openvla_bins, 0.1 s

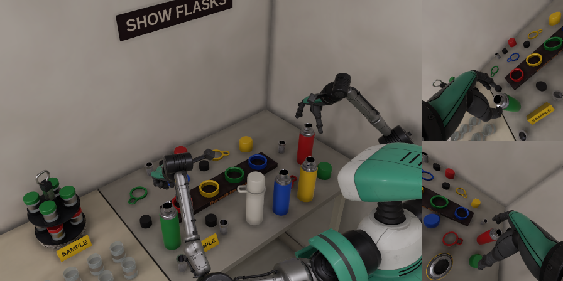R 355 -66 1478, 3 80 60, -48 -51 71, 96, tips 15 -12 123, 23 106 124, 6 106 125, -10 40 66, -21 39 60. L -114 157 1252, 4 80 60, 48 51 -72, 51, tips 15 -15 124, 24 -80 125, 6 -82 125, -10 -40 65, -22 -39 59. Base. Camera 1116, -3 -80 -60

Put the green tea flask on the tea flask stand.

128 128 128 128 128 128 255 128 128 128 128 128 128 128 128 128 128 128 128 128 128 128 122 132 131 128 128 128 146 128 128 128 128 128 128 128 128 128 128 128 128 128 128 128 128 128 128
